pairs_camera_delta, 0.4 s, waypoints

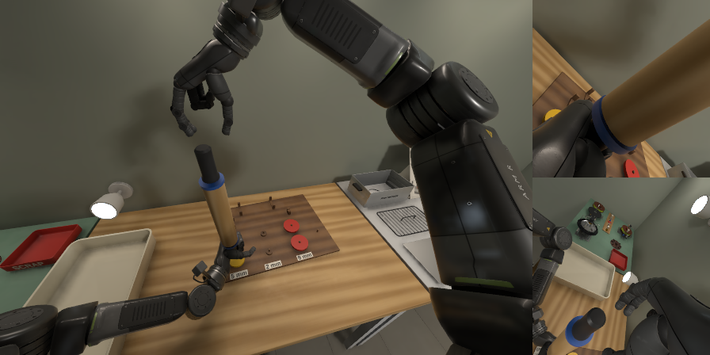R -111 -94 338, -1 79 61, -100 -1 0, 52, tips 15 14 124, 24 80 125, 6 80 126, -10 40 66, -21 39 60. L -56 202 605, 86 -30 41, 51 45 -73, 2, tips -15 -18 116, 20 -36 71, 6 -35 70, -9 -31 66, -20 -31 63. Base. Head -15 36. Camera 647, 0 -80 -59

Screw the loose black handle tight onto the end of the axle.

R: position x=+0 y=-1 z=+2 rotation rx=-0.3 ry=-14.2 rz=-10.9 grip=+1 thumb thumb_x=+0 thumb_y=+0 thumb_z=+0 index index_x=+0 index_y=+0 index_z=+0 middle middle_x=+0 middle_y=+0 middle_z=+0 ring ring_x=+0 ring_y=+0 ring_z=+0 little little_x=+0 little_y=+0 little_z=+0 | L: position x=+0 y=+1 z=+1 rotation rx=-4.1 ry=-1.0 rz=+1.3 grip=+1 thumb thumb_x=-1 thumb_y=-1 thumb_z=+0 index index_x=+0 index_y=-1 index_z=-3 middle middle_x=+0 middle_y=-2 middle_z=-3 ring ring_x=+0 ring_y=-2 ring_z=-4 little little_x=+1 little_y=-2 little_z=-4 | base forward=+0 left=+0 turn_left=+0.0
